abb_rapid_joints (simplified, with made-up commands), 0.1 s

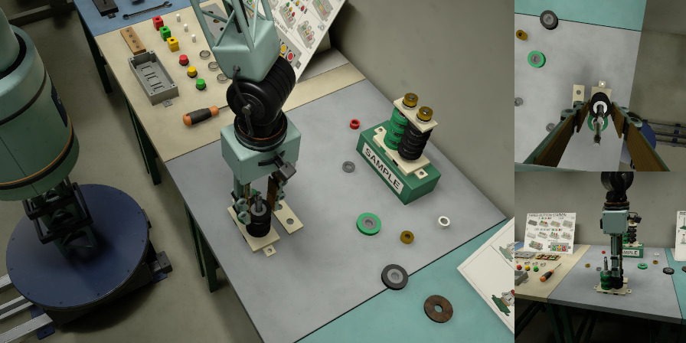R joints 54 44 117 0 19 -144, 426 -550 122, 0 1 -100, -100 0 0, 54. Torso joints 227. Camera 159 -1014 970, 29 52 -81, 87 -49 0
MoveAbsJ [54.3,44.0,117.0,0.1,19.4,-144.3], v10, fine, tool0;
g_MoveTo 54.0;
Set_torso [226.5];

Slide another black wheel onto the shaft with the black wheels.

MoveAbsJ [54.3,44.3,117.1,0.1,18.8,-144.2], v40, fine, tool0;
g_MoveTo 69.3;
